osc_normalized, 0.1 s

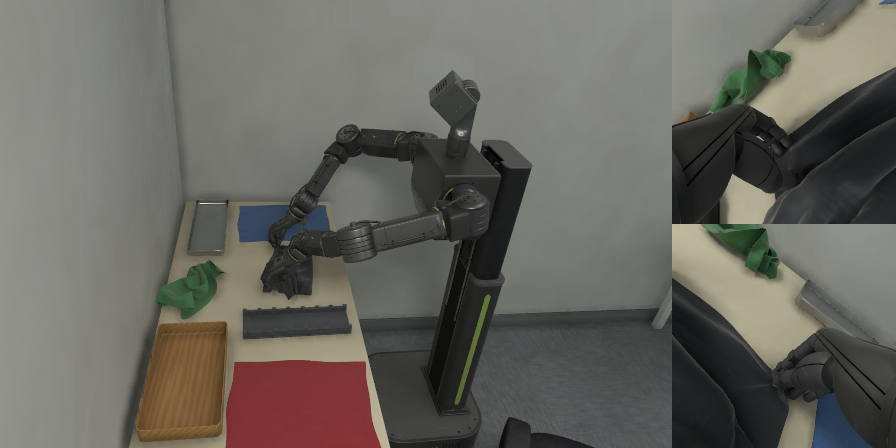R 552 -237 13, 1 14 -99, 100 -5 0, 0, tips 13 41 104, 19 46 107, 3 42 105, -11 38 102, -23 40 92. L 569 -33 17, 0 -6 -100, -100 6 0, 27, tips 13 -19 105, 18 -59 105, 3 -59 105, -10 -59 102, -23 -61 92. Base. Camera 636 1297 1069, -16 -84 -52, -99 14 7

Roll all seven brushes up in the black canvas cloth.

[0.000, 0.000, 0.000, 0.000, 0.000, 0.000, 1.00, 0.000, 0.000, 0.000, 0.000, 0.000, 0.000, 0.000, 0.000, 0.000, 0.000, 0.000, 0.000, 0.000, 0.000, 0.000, 0.000, 0.000, 0.000, 0.000, 0.000, 0.000, 0.32, 0.000, 0.000, 0.000, 0.000, 0.000, 0.000, 0.000, 0.000, 0.000, 0.000, 0.000, 0.000, 0.000, 0.000, 0.000, 0.000, 0.000, 0.000]
